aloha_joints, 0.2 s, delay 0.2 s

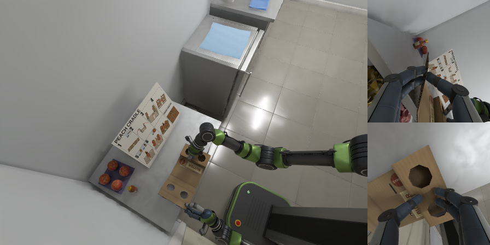R joints -10 32 84 34 -92 129, 652 -55 55, 0 0 -100, -34 -94 0, 24, tips 0 -21 145, 12 20 146, -12 20 146. L joints 4 -16 100 152 -47 -1, 571 207 75, 100 1 0, 1 -48 88, 0, tips 0 1 141, 12 -12 145, -12 -15 145. Torso joints 578. Base. Camera 551 192 1036, 24 -37 -90, -88 -47 -4
[0.063, -0.284, 1.741, 2.647, -0.822, -0.012, 0.00, 0.000, 0.001, 0.141, 0.012, -0.012, 0.145, -0.012, -0.015, 0.145, -0.177, 0.560, 1.464, 0.593, -1.613, 2.245, 0.19, 0.000, -0.021, 0.145, 0.012, 0.020, 0.146, -0.012, 0.020, 0.146, 0.578, 0.000, 0.000, 0.000]

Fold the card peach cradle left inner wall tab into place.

[0.081, -0.298, 1.860, 2.134, -0.762, 0.040, 0.00, 0.000, -0.017, 0.129, 0.012, 0.006, 0.136, -0.012, 0.004, 0.137, -0.176, 0.553, 1.450, 0.592, -1.599, 2.232, 0.24, 0.000, -0.023, 0.146, 0.012, 0.023, 0.148, -0.012, 0.024, 0.148, 0.578, 0.000, 0.000, 0.000]
